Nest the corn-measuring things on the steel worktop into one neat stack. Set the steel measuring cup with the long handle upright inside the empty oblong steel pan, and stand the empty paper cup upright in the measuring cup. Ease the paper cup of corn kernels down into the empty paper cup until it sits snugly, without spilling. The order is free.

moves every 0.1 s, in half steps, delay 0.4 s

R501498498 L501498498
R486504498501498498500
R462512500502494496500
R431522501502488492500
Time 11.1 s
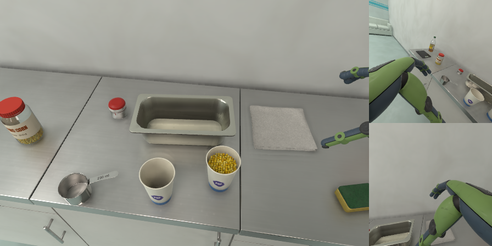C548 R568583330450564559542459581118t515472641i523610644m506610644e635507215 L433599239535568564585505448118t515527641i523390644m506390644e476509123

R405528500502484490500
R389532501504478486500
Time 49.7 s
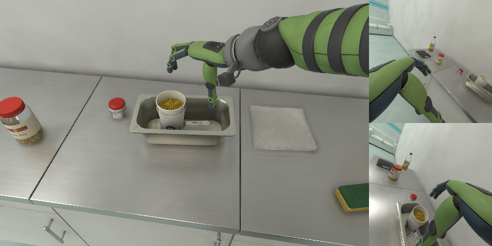C548 R502600367477594523431467564118t515472641i523610644m506610644e578521263 L433599239535568564585504448118t515527641i523390644m506390644e476509123

done
